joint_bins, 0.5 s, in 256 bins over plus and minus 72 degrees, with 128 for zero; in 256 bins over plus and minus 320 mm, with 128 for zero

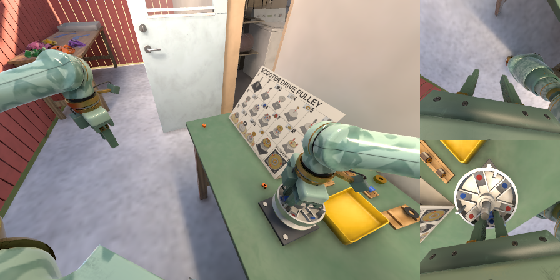R joints 102 33 -102 117 117 -94 12, 405 -105 117, 1 2 -100, -98 -19 -1, 18. L joints 68 90 -55 117 130 -116 -134, 369 450 181, 1 1 -100, -34 -94 -1, 48. Torso joints 323. Base. Camera 148 29 523, 67 25 -70, 35 -94 0

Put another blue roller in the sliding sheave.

143 133 133 127 149 118 122 67 128 128 128 128 128 128 128 111 128 128 128 128
